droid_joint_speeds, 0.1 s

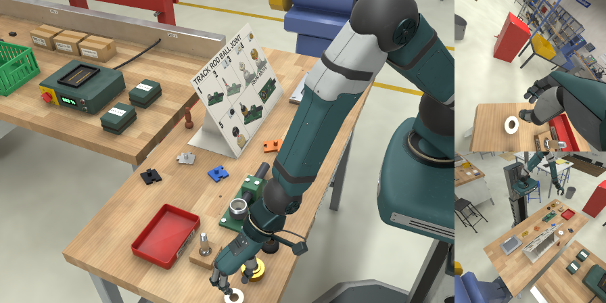R joints -50 37 122 -16 0, 377 397 136, 0 0 -100, 65 76 0, 25, tips 15 27 124, 23 67 125, 7 66 125. Torso joints 778. Base. Camera 154 841 961, 34 -66 -67, -91 -42 -4

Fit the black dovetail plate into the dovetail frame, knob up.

[0.34, 0.24, -0.54, 0.33, -0.02, 0.74, 0.000, 0.000, 0.000, 0.000, 0.000, 0.000, 0.000, 0.000, 0.000, 0.000, 0.000, 0.000, 0.00]
